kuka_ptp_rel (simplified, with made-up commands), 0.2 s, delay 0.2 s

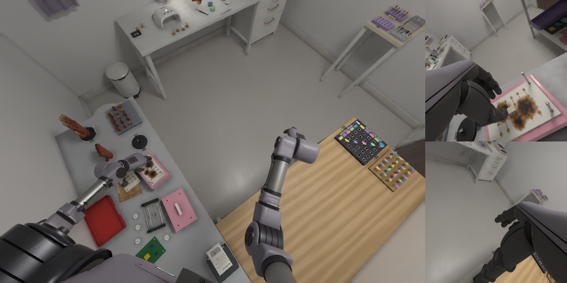R joints 20 -12 81 -12 -64 2, 597 -184 315, 0 0 -100, 100 0 0, 96, tips 15 -12 123, 26 105 124, 5 106 125, -16 106 122, -40 102 103. L joints -31 36 93 63 -29 -42, 264 436 145, 0 0 -100, -92 40 0, 28, tips 15 -25 125, 22 -68 125, 5 -68 126, -11 -40 66, -27 -38 60. Torso joints 745. Base. Camera 212 21 1052, 34 14 -93, 38 -93 0

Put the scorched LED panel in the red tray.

L: PTP_REL {A1 3.55, A2 -2.17, A3 -6.38, A4 4.06, A5 -0.28, A6 -7.44}
L: GRIP(28.0)
